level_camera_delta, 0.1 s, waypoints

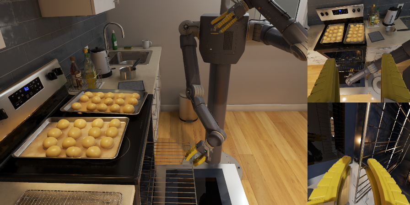R 184 977 1106, -64 77 5, -76 -64 6, 43. L 318 207 1258, -80 60 4, 5 0 100, 110. Camera 1550, -2 45 89, 100 5 0

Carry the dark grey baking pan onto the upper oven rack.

R509483496499500500499 L500500500
